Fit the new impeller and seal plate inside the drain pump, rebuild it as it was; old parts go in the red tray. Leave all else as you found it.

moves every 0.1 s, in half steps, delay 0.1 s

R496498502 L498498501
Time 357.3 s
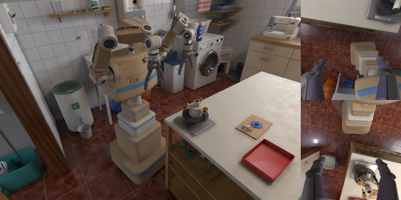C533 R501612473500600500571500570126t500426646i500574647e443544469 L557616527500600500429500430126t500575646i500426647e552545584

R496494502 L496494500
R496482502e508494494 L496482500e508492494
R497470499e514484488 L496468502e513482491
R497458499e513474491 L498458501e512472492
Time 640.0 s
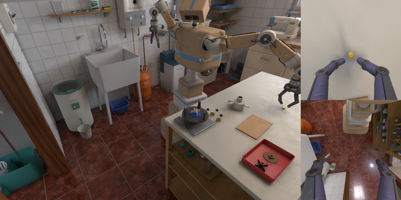C533 R505589604500600500538500408126t500426646i500574647e521524657 L714663476500600500542500409029t500523646i500478646e670565510

L502522503t500496499i500506498
L499516503t500502501i500496501
L499510503
hold
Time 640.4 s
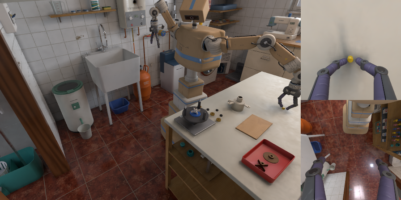C533 R505589604500600500538500408126t500426646i500574647e521524657 L715668476500600500542500409020t500520645i500483645e671570511

L499500503
hold
hold
Lt500495500i500504500
L501496502
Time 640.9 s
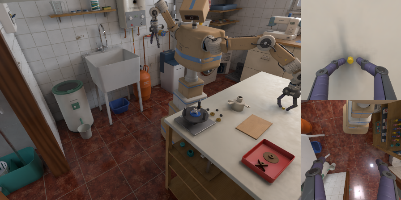C533 R505589604500600500538500408126t500426646i500574647e521524657 L714669476500600500542500409026t500522646i500479646e671571511

Lt500495500i500504500
Lt500495500i500504500e505512504
Lt500495500i500504500
Lt500495500i500504500
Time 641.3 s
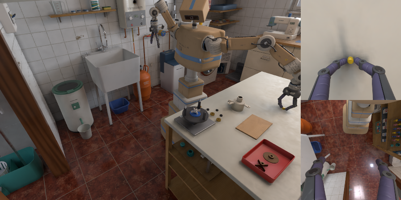C533 R505589604500600500538500408126t500426646i500574647e521524657 L715669476500600500542500409016t500516646i500483646e672571511

Lt500499500i500501500
L499496503t500494497i500510496
L499486503t500488494i500519492
L499474503t500484492i500524488
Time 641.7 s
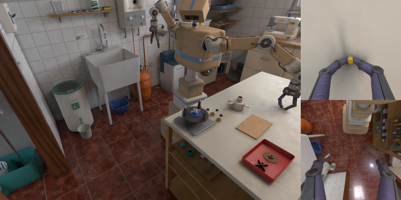C533 R505589604500600500538500408126t500426646i500574647e521524657 L715669476500600500542500409011t500513646i500485646e672572511

L499464503i500523489
L499460503
L499472503
hold
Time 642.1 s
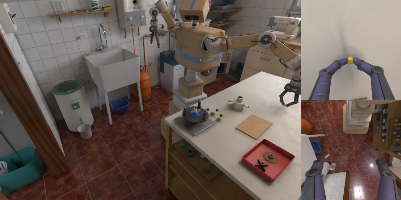C533 R505589604500600500538500408126t500426646i500574647e521524657 L715662476500600500542500409010t500512645i500486646e671567512

hold
hold
L478492499500504500500
L455486496500508500500
L425480490498514501500e487454506
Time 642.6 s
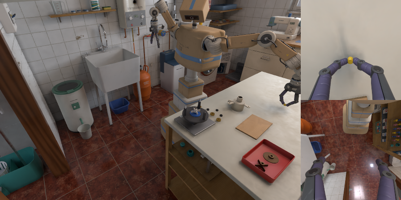C533 R505589604500600500538500408126t500426646i500574647e521524657 L713661476500600500541500409010t500512645i500486646e671565512

L402476487498520501500e484448508
L389474485500524500500
L385474483501526502500
L382474482501528502500
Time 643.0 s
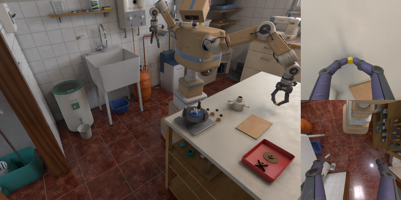C533 R505589604500600500538500408126t500426646i500574647e521524657 L694657473501600500529499404010t500512645i500486646e667553514

L382472482499532503500
L386472485499532503500
L386474484501534502500
L388474483501534502500
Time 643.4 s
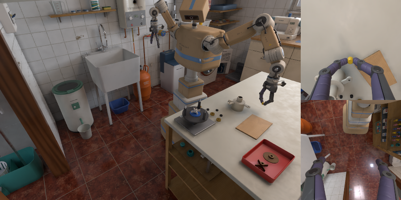C533 R505589604500600500538500408126t500426646i500574647e521524657 L668652469501600500506499400010t500512645i500486646e659543512

L385474483499536503500
L386474485499536503500e466488479
L385472483501536502500e462492474
L385472483501536502500
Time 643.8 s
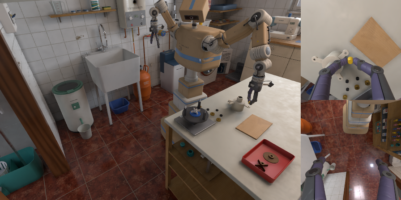C533 R505589604500600500538500408126t500426646i500574647e521524657 L644647465500600500480500402010t500512645i500486646e651539508

L386474485499536503500
L386476485499536503500
L383474484498536501500
L382476482500536500500
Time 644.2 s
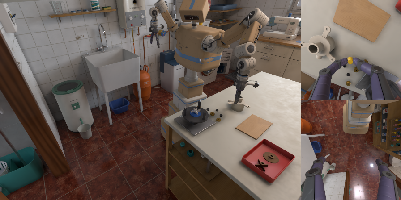C533 R505589604500600500538500408126t500426646i500574647e521524657 L619642461500600500455500411010t500512645i500486646e641537502

L384476481501534502500
L382478482499532503500
L383478484499530503500
L383480484499528503500
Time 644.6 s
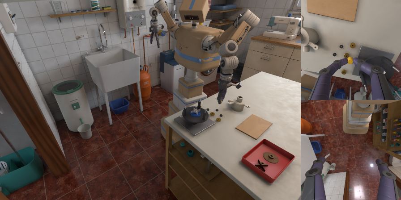C533 R505589604500600500538500408126t500426646i500574647e521524657 L594637456501600500434501425010t500512645i500486646e625537495

L382486482499528503500
L392494483498524501500
L407502488498520501500
L435512491499514503500
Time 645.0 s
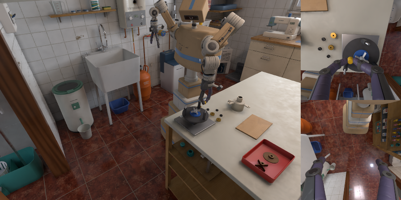C533 R505589604500600500538500408126t500426646i500574647e521524657 L570635452501600500420501439010t500512645i500486646e605539493

L467518497
L490512499499502503500
hold
hold
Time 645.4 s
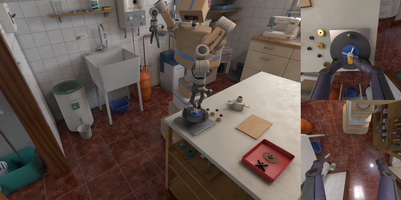C533 R505589604500600500538500408126t500426646i500574647e521524657 L560639451500600501417501445010t500512645i500486646e596543491

L502496503498500501500
L502496503
hold
hold
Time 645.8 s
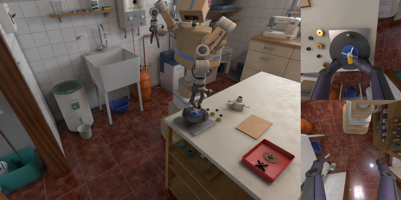C533 R505589604500600500538500408126t500426646i500574647e521524657 L560639451500600500416500445010t500512645i500486646e597543491

hold
L502496503
L505496504
hold
L502496503
hold
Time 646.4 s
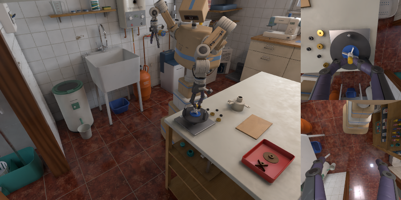C533 R505589604500600500538500408126t500426646i500574647e521524657 L561639451500600500416500445010t500512645i500486646e597543491

hold
L500498504
L500502504
L500504504
L501502502
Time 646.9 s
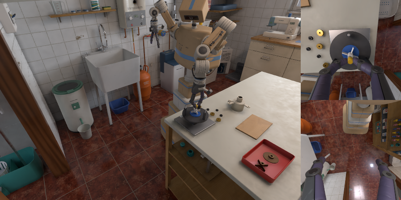C533 R505589604500600500538500408126t500426646i500574647e521524657 L560640451500600500416500445010t500512645i500486646e597543491

L501502502
L502504503
L500504504
L502504503
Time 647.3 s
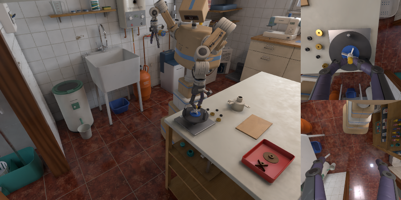C533 R505589604500600500538500408126t500426646i500574647e521524657 L560641451500600500416500445010t500512645i500486646e597544491

L501506502
L501506502
L501502502
hold
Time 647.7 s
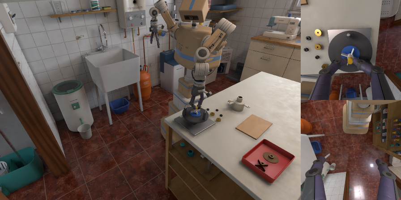C533 R505589604500600500538500408126t500426646i500574647e521524657 L560643451500600500416500445010t500512645i500486646e596545490

hold
Lt500493497i500512495
L501494502t500500499i500501500
L502480503t500502500i500498500
L503468505t500503500i500497500
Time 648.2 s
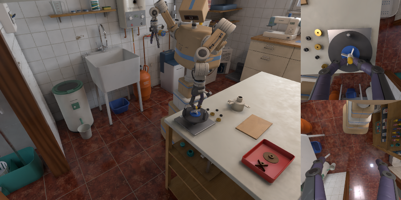C533 R505589604500600500538500408126t500426646i500574647e521524657 L560642451500600500416500445012t500513645i500484646e596545490

L503474505
Lt500502500
Lt500503500
hold
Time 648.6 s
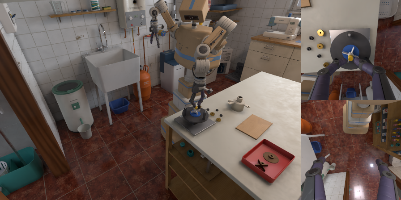C533 R505589604500600500538500408126t500426646i500574647e521524657 L561639451500600500416500445017t500516645i500482646e597542491

Lt500497501i500504501
Lt500497501
Lt500496500i500504500
Lt500495500i500506500
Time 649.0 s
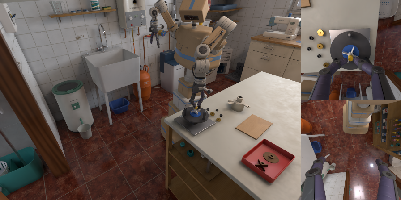C533 R505589604500600500538500408126t500426646i500574647e521524657 L561639451500600500416500445013t500515646i500485647e597542491

Lt500495500i500506500
Lt500495500i500505500
Lt500495500i500506500
Lt500495500i500506500
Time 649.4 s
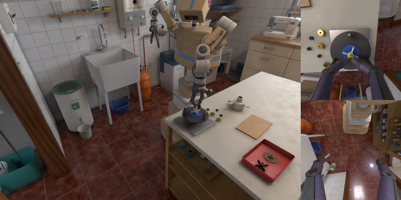C533 R505589604500600500538500408126t500426646i500574647e521524657 L560639451500600500416500445002t500509646i500491647e597542491

Lt500495498i500509496
L500500504t500480489i500530482
L500504504t500483491i500525486
L502506503t500491496i500514494
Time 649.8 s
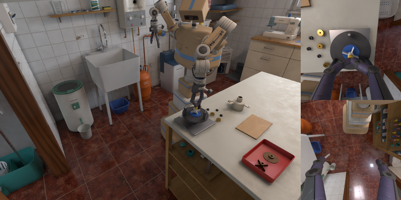C533 R505589604500600500538500408126t500426646i500574647e521524657 L560639451500600500416500445000t500505645i500495646e597542491

L502508503502500499500t500498499i500504498
L502514503t500498499
L501518502t500498499i500503499
L501522502t500481489i500526485
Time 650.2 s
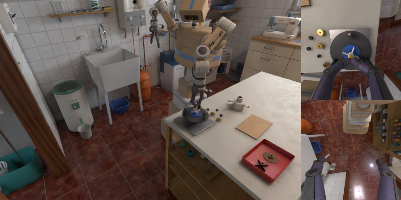C533 R505589605500600500538500408126t500426646i500574647e521524657 L560640451500600500416500445000t500507646i500495645e596543491

L502524503t500466475i500544463
Lt500458463i500551445
L504522502t500459465i500551447
hold
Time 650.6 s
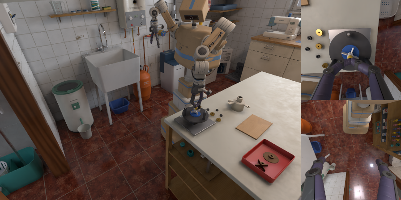C533 R505589605500600500538500408126t500426646i500574647e521524657 L560641451500600500416500445000t500505644i500496643e596544491

Lt500505502i500499504
L505518504t500512502i500488504
L505508504t500514502i500485504
L504496502i500481505
L504486502i500479506
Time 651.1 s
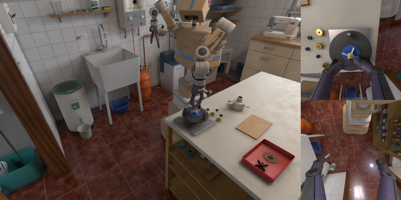C533 R505590604500600500538500408126t500426646i500574647e521524657 L560641451500600500416500445002t500515646i500497641e596544491

L506482506i500479506
L504484507i500490503
Li500501500
Li500505499
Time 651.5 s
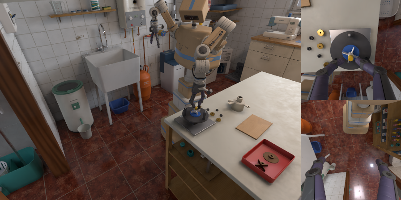C533 R505589604500600500538500408126t500426646i500574647e521524657 L561639451500600501416500445027t500519646i500475648e597543491

Li500505499
L503496505t500507500i500496499
L518488510498492501500t500514500i500488500
L540482518497482499500e539490499
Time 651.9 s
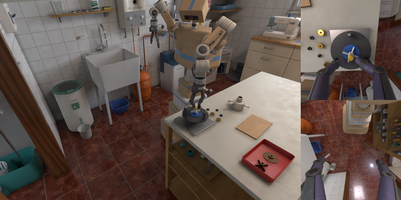C533 R505589604500600500538500408126t500426646i500574647e521524657 L560639451500600501416501445023t500520646i500479647e597542492

L570482529500468500500
L597490541500454500500
L612498545500442500500
L614502549501436497500
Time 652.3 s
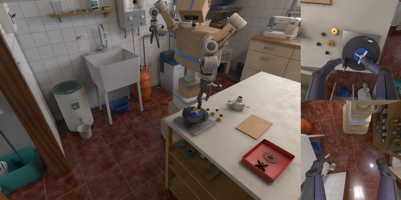C533 R505589604500600500538500408126t500426646i500574647e521524657 L574636456499600500431499428048t500533646i500468647e613539492

L614506549501430497500
L611508548501426497500e594504533
L615510548502424499500e588498546
L615508548502426499500
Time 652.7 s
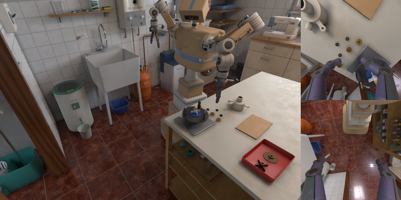C533 R505589604500600500538500408126t500426646i500574647e521524657 L598638466500600500474499403049t500533646i500468647e637540497

L615508548501428497500
L613510547501432497500
L613510547501438497500
L604508545502448499500
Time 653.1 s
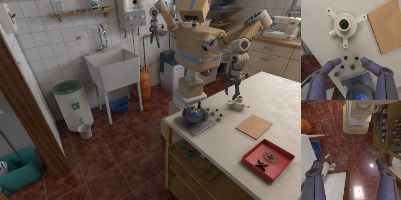C533 R505589604500600500538500408126t500426646i500574647e521524657 L622641476500600500527500404049t500533646i500468647e654540510

L581504534500464500500
L554502522499478498500e526510531
L529500512501490497500e517510513
hold
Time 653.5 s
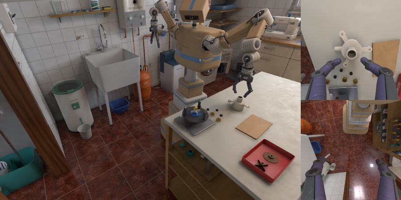C533 R505589604500600500538500408126t500426646i500574647e521524657 L639642483499600500552500415049t500533646i500468647e663540522

hold
hold
hold
hold
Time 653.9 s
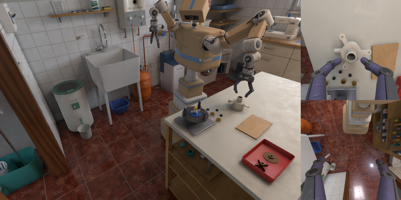C533 R505589604500600500538500408126t500426646i500574647e521524657 L641643483500600500554500416049t500533646i500468647e664541523

L500512500t500499500i500501500
L500528500
L500534500
L501530502498500501500
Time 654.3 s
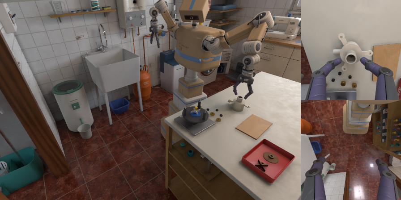C533 R505589604500600500538500408126t500426646i500574647e521524657 L641647483501600500554500416048t500533646i500468647e664543521

L501522502
L502514503
hold
hold
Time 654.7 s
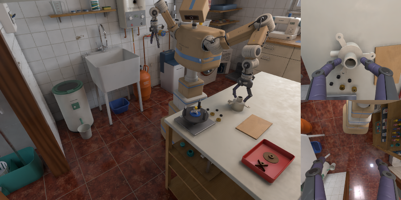C533 R505589604500600500538500408126t500426646i500574647e521524657 L641652483500600500554500416047t500532646i500468647e665546518

hold
Lt500495500i500505500
hold
Lt500495500i500505500
Lt500495500i500505500
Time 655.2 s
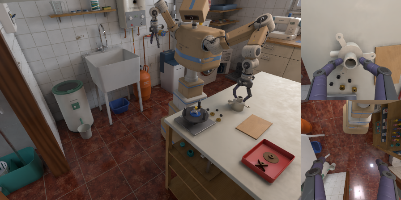C533 R505589604500600500538500408126t500426646i500574647e521524657 L641652483500600500554500416039t500528646i500472647e665546518

Lt500495500i500505500
Lt500495500i500506500
Lt500495500i500506500
Lt500492497i500512496
Lt500484494i500523491
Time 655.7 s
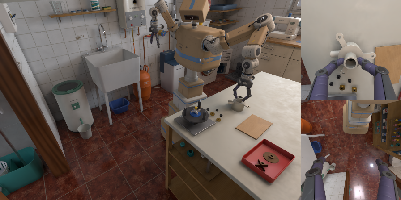C533 R505589604500600500538500408126t500426646i500574647e521524657 L641652483500600500554500416031t500524647i500476647e665546518

Lt500478490i500532484
L499486503i500531485
L499474503t500478491i500532485
L500462504t500481493i500529488
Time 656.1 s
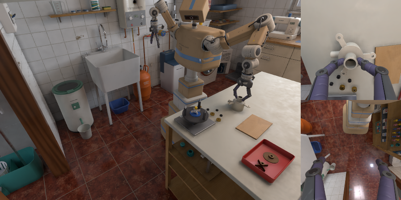C533 R505589604500600500538500408126t500426646i500574647e521524657 L641652483500600500554500416027t500522646i500478646e665546518

L502460503t500487496i500519493
L501472502t500486495i500522492
Lt500483494i500525490
Lt500481493i500528489
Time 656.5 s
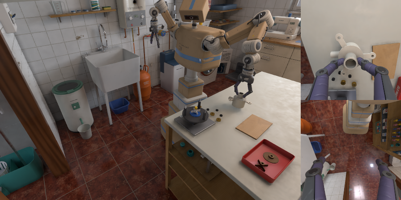C533 R505589604500600500538500408126t500426646i500574647e521524657 L641644483500600500554500416028t500522646i500478646e664542522

Lt500479491i500531486
Lt500478491i500532486
hold
hold
hold
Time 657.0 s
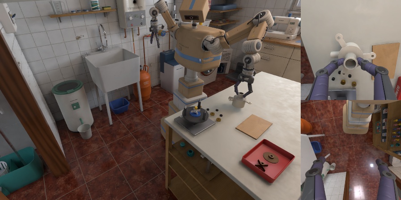C533 R505589604500600500538500408126t500426646i500574647e521524657 L641644483500600500554500416027t500522646i500478646e664542522

hold
R502494503 L499492503
R502480503e503482498 L499480503e495476496
R502462503e503464498 L502462503e491454494
R502452503e505454497 L502450503e491444496
R500452504e507456493 L502450503e492446498
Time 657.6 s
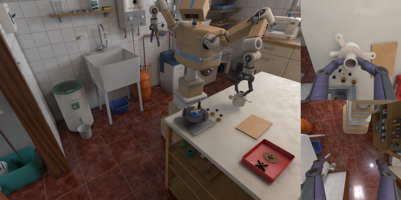C533 R505585604500600500538500408126t500426646i500574647e522520657 L640640483500600500554500416027t500522646i500478646e663537522

R500456504e504460495 L499454503e492450495
R501468502e496468498 L501466502e493460493
R501486502 Le495478492
hold
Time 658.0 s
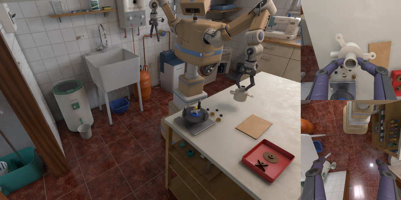C533 R505577604500600500538500408126t500426646i500574647e522512657 L640631483500600500554500416027t500522646i500478646e662526521

hold
hold
hold
L481488496
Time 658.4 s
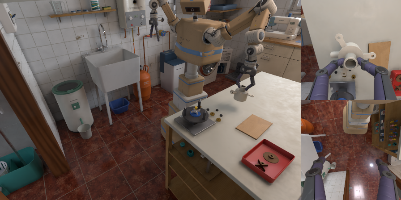C533 R505576604500600500538500408126t500426646i500574647e522511657 L641631483500600500554500416027t500522646i500478646e661525521

L455480486
L430474476e477506460
L414468469e473514451
L407464464501502502500e460510445
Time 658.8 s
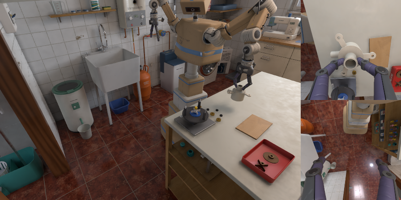C533 R505576604500600500538500408126t500426646i500574647e522511657 L632628480500600500554500416027t500522646i500478646e658525516

L407464464
L402462465
L399462464
L401462463
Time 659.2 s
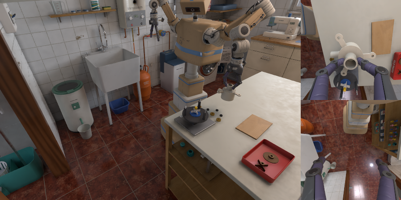C533 R505576604500600500538500408126t500426646i500574647e522511657 L614622472500600501554500416027t500522646i500478646e648525505

L405464466
L402466465
L402468465
L401470463498502501500
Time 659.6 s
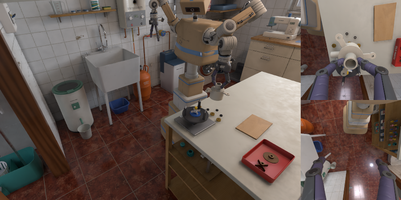C533 R505576604500600500538500408126t500426646i500574647e522511657 L593615464500600501554500416027t500522646i500478646e631524497

L402474465
L406484467
L415496471
L445512480
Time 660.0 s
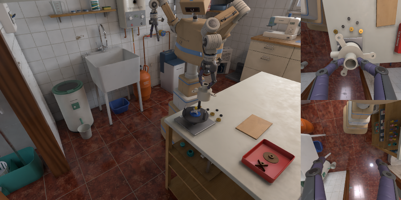C533 R505576604500600500538500408126t500426646i500574647e522511657 L569610455501600501553500415027t500522646i500478646e608524494

L472522489
L493514497
R503498505 L501502502
hold
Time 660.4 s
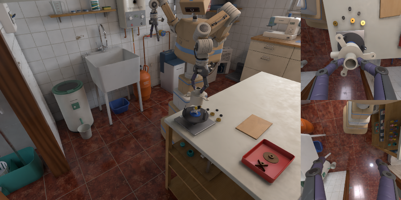C533 R505576604500600500538500408126t500426646i500574647e522511657 L560614452500600501553500415027t500522646i500478646e599527493

hold
hold
hold
hold
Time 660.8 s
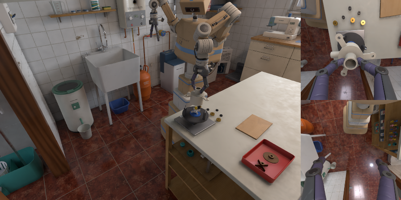C533 R505576604500600500538500408126t500426646i500574647e522511657 L560614452500600500553500415027t500522646i500478646e600527493

L504494502
hold
hold
hold
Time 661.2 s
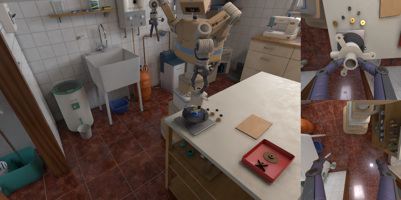C533 R505576604500600500538500408126t500426646i500574647e522511657 L561614451500600500553500415027t500522646i500478646e600527493

L500516504
L500534504
L502548503
L502550503
